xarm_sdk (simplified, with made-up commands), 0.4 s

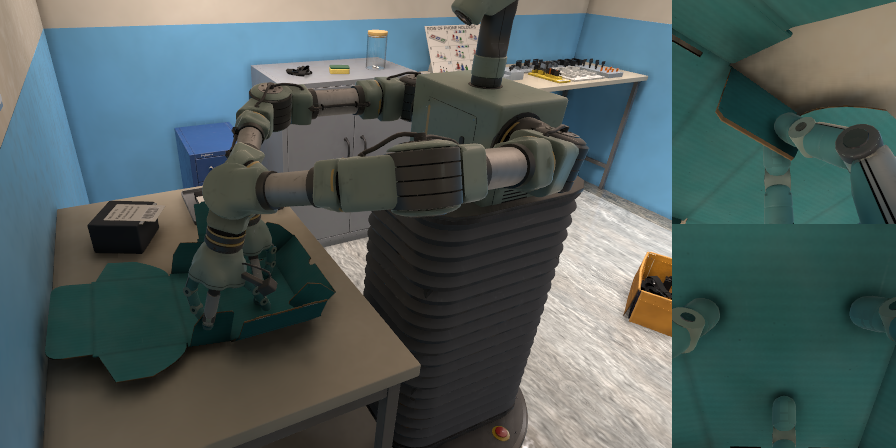R 544 -6 16, 0 1 -100, -87 49 0, 89, tips 0 -53 147, 47 26 145, -45 26 146. L 651 131 64, 26 -1 -97, 32 94 8, 65, tips 0 2 145, 93 -54 131, -7 -10 142. Base. Camera 726 757 602, -38 -78 -50, -91 42 3
right.set_servo_cartesian([543.9, -6.1, 16.5, -179.9, 0.4, -119.3])
right.set_gripper_position(534)
right.move_thumb(0.0, -52.7, 146.7)
right.move_index(47.3, 25.6, 145.1)
right.move_middle(-44.5, 25.9, 145.7)
left.set_servo_cartesian([651.3, 131.2, 64.4, 175.2, 14.2, 160.1])
left.set_gripper_position(391)
left.move_thumb(0.0, 1.9, 144.7)
left.move_index(93.2, -54.0, 131.0)
left.move_middle(-7.5, -9.9, 142.0)
base.move(0.0, 0.0, 0.0)

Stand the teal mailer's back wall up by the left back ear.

right.set_servo_cartesian([542.4, -7.8, 4.0, -180.0, 0.1, -119.6])
right.set_gripper_position(548)
right.move_thumb(0.0, -54.2, 147.0)
right.move_index(46.6, 26.9, 146.2)
right.move_middle(-45.7, 26.2, 146.3)
left.set_servo_cartesian([618.4, 127.8, 71.9, 178.5, 4.3, 160.6])
left.set_gripper_position(403)
left.move_thumb(0.0, -12.8, 134.6)
left.move_index(93.1, -54.0, 131.1)
left.move_middle(2.8, 4.2, 132.9)
